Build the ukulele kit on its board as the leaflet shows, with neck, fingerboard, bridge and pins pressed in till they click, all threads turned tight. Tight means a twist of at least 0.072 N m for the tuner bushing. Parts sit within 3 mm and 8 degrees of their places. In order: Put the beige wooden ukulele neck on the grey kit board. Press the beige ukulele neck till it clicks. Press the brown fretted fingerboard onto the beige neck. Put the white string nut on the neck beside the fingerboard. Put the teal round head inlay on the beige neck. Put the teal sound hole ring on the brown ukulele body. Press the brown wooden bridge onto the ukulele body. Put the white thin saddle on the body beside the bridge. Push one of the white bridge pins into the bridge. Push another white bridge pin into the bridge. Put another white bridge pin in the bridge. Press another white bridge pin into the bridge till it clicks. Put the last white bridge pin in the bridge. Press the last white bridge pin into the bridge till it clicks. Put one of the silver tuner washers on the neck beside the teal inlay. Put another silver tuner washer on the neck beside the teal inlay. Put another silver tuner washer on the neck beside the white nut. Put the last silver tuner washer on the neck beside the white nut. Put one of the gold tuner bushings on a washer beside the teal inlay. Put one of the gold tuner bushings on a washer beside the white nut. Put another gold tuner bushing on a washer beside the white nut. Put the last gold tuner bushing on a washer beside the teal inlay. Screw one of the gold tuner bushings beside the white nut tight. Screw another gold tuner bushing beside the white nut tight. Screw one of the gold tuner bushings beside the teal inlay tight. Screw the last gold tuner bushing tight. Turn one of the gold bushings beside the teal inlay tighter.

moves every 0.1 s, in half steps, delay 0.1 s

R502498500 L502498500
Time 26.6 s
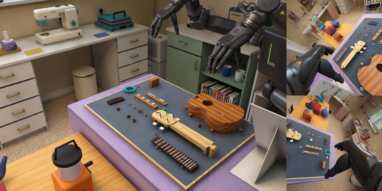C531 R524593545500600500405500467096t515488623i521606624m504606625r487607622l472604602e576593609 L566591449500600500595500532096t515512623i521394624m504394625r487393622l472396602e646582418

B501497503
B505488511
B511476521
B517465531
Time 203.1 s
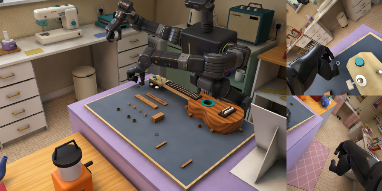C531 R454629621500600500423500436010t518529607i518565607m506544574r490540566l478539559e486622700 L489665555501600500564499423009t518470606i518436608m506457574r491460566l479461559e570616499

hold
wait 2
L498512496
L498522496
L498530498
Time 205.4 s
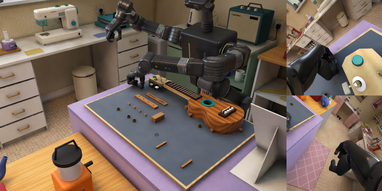C531 R454629621500600500423500436010t518529607i518565607m506544574r490540566l478539559e486622700 L489671555499600500564501423004t518466606i518438607m506457571r490460563l479461557e570620498

L502500494m500500497l501499498e504480500
L502488494t500495497m500500497r500500497l501499498e506472500
L500468494t500494497i501508497m500500497r500500497l500500498e506466502
L500450496t500495497i501506497m500500497l500500498e508462502
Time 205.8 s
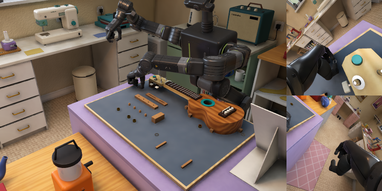C531 R454629621500600500423500436010t518529607i518565607m506544574r490540566l478539559e486623700 L489669555500600500564500423004t518467606i518439608m506456567r491460560l479460554e570617498

L510436497500506500500t500497498i501504498m500500497r500499498l500500498e514460499
L528432497500514500500i500503499m500499498l500499499e522462493
L556434495500528500500t500497499m500499500r499498500e535470482
L580446494500542498500e541480476
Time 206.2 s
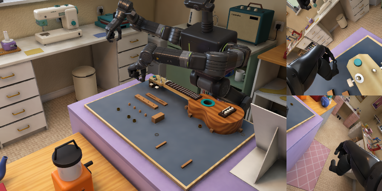C531 R454628621500600500423500436010t518529607i518565607m506544574r490540566l478539559e487622700 L493657555499600500560500420005t517467606i518439608m506456564r491459558l479459552e574612497

L594460495500548498500i501504498e547490472
L596472495500550498500t501496498r500499499e545500472
L584484496502544498500t501495498i501505497m500500499l500499499e541500476
L570494494502538498500t501494497i501506497r500499498
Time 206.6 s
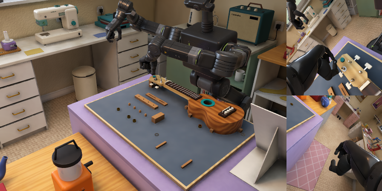C531 R454629621500600500423500436010t518529607i518565607m506544574r490540566l478539559e486622700 L511649555499600499532500405005t517467606i518439608m506455565r490458558l479459552e581612492

L544506496500524498500m500500498
L524514497500514498500t501493497i501507497
L508514498t501494497i501506497
Lt501496498i501504498
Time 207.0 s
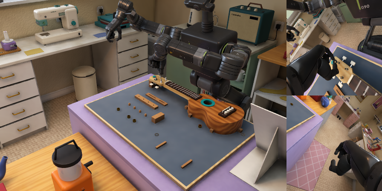C531 R454629621500600500423500436010t518529607i518565607m506544574r490540566l478539559e487622700 L519649554500600500517500402005t517467606i518440608m506455563r490457556l478458551e584614490

Lt501497498i501503498m500500501r500500501
Lm500500502l500501501
L500502498t500497499r500501502
Lm500500502
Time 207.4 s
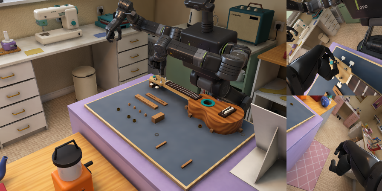C531 R454629621500600500423500436010t518529607i518565607m506544574r490540566l478539559e487622700 L519650554500600500517500401005t518467606i518439608m506455564r490457557l478459552e584614490

hold
L498502496
hold
L498504496
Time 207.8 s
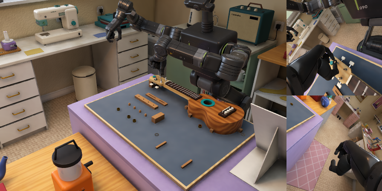C531 R454629621500600500423500436010t518529607i518565607m506544574r490540566l478539559e487622700 L519650554500600500517500402005t518467607i519440607m506455566r490458558l478459552e584614490

L496508498502500500500
L494512498
L496512498
L498510498
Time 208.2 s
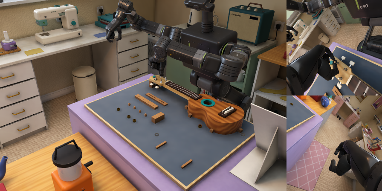C531 R454629621500600500423500436010t518529607i518565607m506544574r490540566l478539559e487622700 L519651555500600501517500402005t518467607i519440607m506455566r490458558l478459552e583615490

L500510498
L498512496
L498514496
L498516496
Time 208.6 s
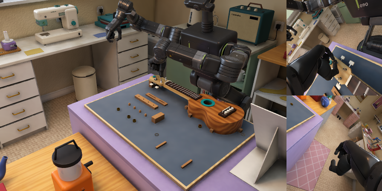C531 R454629621500600500423500436010t518529607i518565607m506544574r490540566l478539559e487622700 L519653555500600500517500402005t518467607i519440607m506455566r490458558l478459552e583616490

L500516496
L500514496
L500514498
L498512496
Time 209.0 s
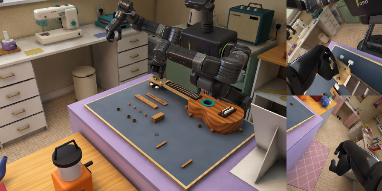C531 R454629621500600500423500436010t518529607i518565607m506544574r490540566l478539559e487622700 L519655555500600500517500401005t518467607i519440607m506455566r490458558l478459552e583617490

hold
hold
hold
Lt500498499i500501499
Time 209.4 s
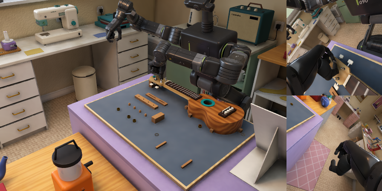C531 R454629621500600500423500436010t518529607i518565607m506544574r490540566l478539559e487622700 L519656555500600500517500402005t518467607i519439607m506455566r490458558l478459552e583618490

Lt500499500i500501500
Lt500501500i500499500
Lt500502500i500498500
Lt500503500i500497500
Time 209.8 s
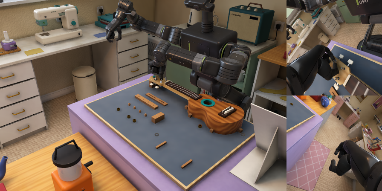C531 R454629621500600500423500436010t518529607i518565607m506544574r490540566l478539559e487622700 L519656555500600500517500402006t518468606i518439607m506455566r490458558l478459552e583618490

Lm500501503r500500502l500500502
Lm500501505l500500503
Li499499500m500500506l500500503
Lm500500505r500500502l500500503
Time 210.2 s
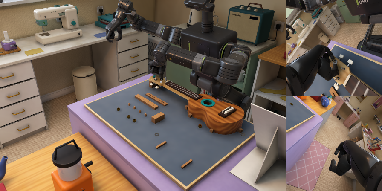C531 R454629621500600500423500436010t518529607i518565607m506544574r490540566l478539559e487622700 L519656555500600500517500402009t518470607i518436608m506456570r490458560l478459555e583618490

Ll501502503
L500492498m500500502r500500502l501502503
L500476496r500500502l501501503
L497464476500488502500m500500501r500500502e522468495
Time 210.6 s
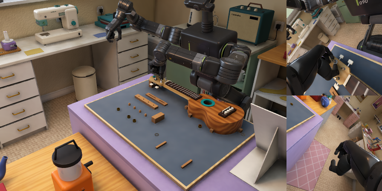C531 R454629621500600500423500436010t518529607i518565607m506544574r490540566l478539559e487622700 L519654555500600500517500402009t518470607i518435608m506456573r490458563l479461559e583617490

L493466442500468502500r500500502e549466483
L489480404500446500500e573472474
L488500382500434500500r500501501e583484472
L487514374500426500500r500501501e587490473
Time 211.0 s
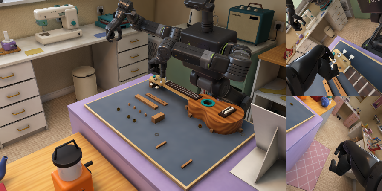C531 R454628621500600500423500436010t518529607i518565607m506544574r490540566l478539559e487622700 L517649540500600500546500411009t518470607i518435608m506457574r490459565l479461560e594613486

L487520372500426500500e583494478
L487518370500424500500r500501501e577490484
L487520370500426500500e567492488
L485520371500426500500e558488493
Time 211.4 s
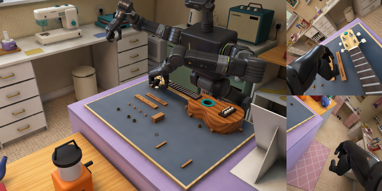C531 R454629621500600500423500436010t518529607i518565607m506544574r490540566l478539559e487622700 L515653515500600500584500445009t518470607i518435608m506457574r490460566l479461560e607613483

L485522369500424500500e550490495
L485520369498424500500e540486498
Re511502511 L487520370498424500500e528484501
L487520370498426500500e518482503
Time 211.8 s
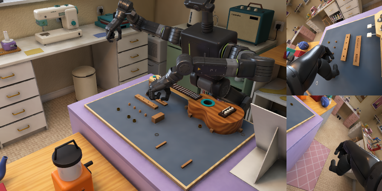C531 R454629621500600500423500436010t518529607i518565607m506544574r490540566l478539559e486623700 L513657490500600501600500493009t518470607i518435608m506457574r490460566l479461560e612612482

Re511498513 L487516370498426500500
L487520374498428500500
L486526381500430500500
L486520395498438500500e484484507
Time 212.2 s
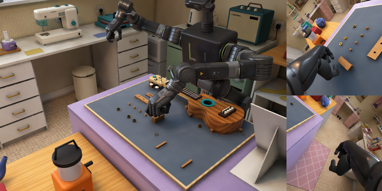C531 R454629621500600500423500436010t518529607i518565607m506544574r490540566l478539559e487623700 L511660466500600501591500541009t518470607i518435608m506457574r490460566l479461560e609611483

L489522412498450500500
L493522438498466500500
L494530464500480498500
L495524482
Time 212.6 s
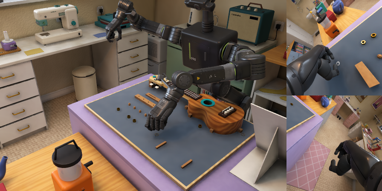C531 R454629621500600500423500436010t518529607i518565607m506544574r490540566l478539559e487622700 L510663454499600500578500562009t518470607i518435608m506457574r490460566l479461560e605611484

hold
L498506496
L498504498500500500500
hold
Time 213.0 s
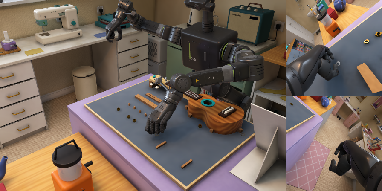C531 R454629621500600500423500436010t518529607i518565607m506544574r490540566l478539559e487622700 L510665453500600500577500564009t518470607i518435608m506457574r490460566l479461560e603612484

hold
hold
L500514498
L500524498
L500532498
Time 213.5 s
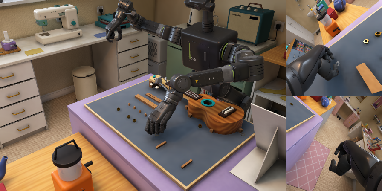C531 R454629621500600500423500436010t518529607i518565607m506544574r490540566l478539559e487622700 L510666453500600500577500564009t518470607i518435608m506457574r490460566l479461560e603612484

L500528498
L500524498
L500520496
hold
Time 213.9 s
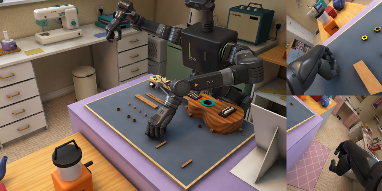C531 R454629621500600500423500436010t518529607i518565607m506544574r490540566l478539559e487622700 L510671454500600500577500564009t518470606i518436607m506457574r490460566l479461560e604614483

hold
hold
Lt500497500i500502501
Lt500495500i501504501
hold
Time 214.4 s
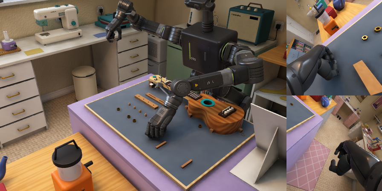C531 R454629621500600500423500436010t518529607i518565607m506544574r490540566l478539559e487622700 L510671454499600500577501564007t518468606i518436607m506457574r490460566l479461560e604615483

Li500505500
L500512498
Lt500499500i500505500
Lt500501499i500502499l500500499
